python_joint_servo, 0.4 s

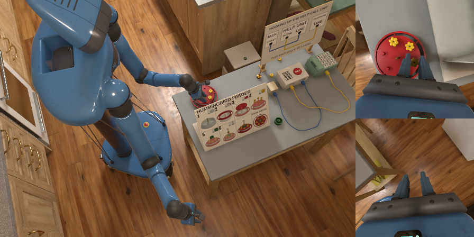R joints 73 28 95 22 -106 135, 320 -714 144, 42 -13 -90, -31 -95 0, 31. L joints -36 13 106 -10 -94 -160, 511 -47 78, 43 -10 -90, -23 -97 -1, 23. Torso joints 641. Base. Camera 297 -891 1690, 2 42 -91, 98 -20 -7
right.servo_j([1.267, 0.492, 1.653, 0.383, -1.850, 2.348])
right.gripper.move(0.031)
left.servo_j([-0.623, 0.220, 1.849, -0.174, -1.643, -2.801])
left.gripper.move(0.023)
torso.move(0.641)
base.move(0.000, 0.000, 0.000)

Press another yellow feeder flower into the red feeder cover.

left.servo_j([-0.625, 0.213, 1.842, -0.175, -1.630, -2.797])
left.gripper.move(0.000)
